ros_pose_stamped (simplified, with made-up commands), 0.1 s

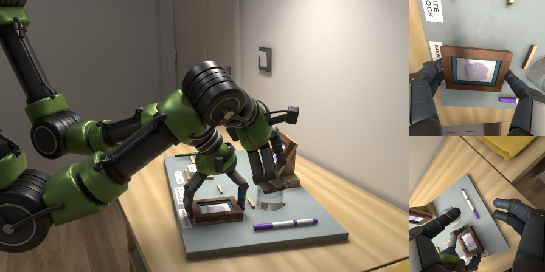R 640 -190 1021, 50 3 -87, -42 -86 -27, 54, tips 0 -36 133, 12 35 135, -12 35 135. L 548 -44 890, 0 0 -100, 100 -1 0, 99, tips 0 56 145, 12 -60 146, -12 -60 146. Base. Camera 384 -812 1310, 17 94 -30, 98 -18 -2
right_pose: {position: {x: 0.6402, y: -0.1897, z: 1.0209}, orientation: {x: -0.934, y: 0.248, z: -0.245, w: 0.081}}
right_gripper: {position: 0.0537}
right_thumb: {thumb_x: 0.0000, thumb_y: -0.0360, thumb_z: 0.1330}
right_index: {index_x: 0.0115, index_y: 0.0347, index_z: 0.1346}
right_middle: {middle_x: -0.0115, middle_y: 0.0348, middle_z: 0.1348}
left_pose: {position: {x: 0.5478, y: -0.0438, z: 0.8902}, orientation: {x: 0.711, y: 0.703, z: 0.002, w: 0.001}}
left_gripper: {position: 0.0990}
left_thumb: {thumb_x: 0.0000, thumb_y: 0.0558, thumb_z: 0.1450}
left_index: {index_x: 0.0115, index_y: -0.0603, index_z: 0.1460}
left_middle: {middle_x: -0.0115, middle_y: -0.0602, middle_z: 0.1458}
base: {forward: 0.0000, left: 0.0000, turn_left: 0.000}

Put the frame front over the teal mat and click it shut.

right_pose: {position: {x: 0.6416, y: -0.1900, z: 1.0203}, orientation: {x: -0.934, y: 0.249, z: -0.244, w: 0.081}}
right_gripper: {position: 0.0538}
right_index: {index_x: 0.0115, index_y: 0.0349, index_z: 0.1345}
right_middle: {middle_x: -0.0115, middle_y: 0.0355, middle_z: 0.1354}
left_pose: {position: {x: 0.5466, y: -0.0437, z: 0.8942}, orientation: {x: 0.711, y: 0.703, z: 0.003, w: -0.001}}
left_gripper: {position: 0.0841}
left_thumb: {thumb_x: 0.0000, thumb_y: 0.0098, thumb_z: 0.1383}
left_index: {index_x: 0.0115, index_y: -0.0203, index_z: 0.1450}
left_middle: {middle_x: -0.0115, middle_y: -0.0191, middle_z: 0.1438}
base: {forward: 0.0001, left: 0.0000, turn_left: 0.000}
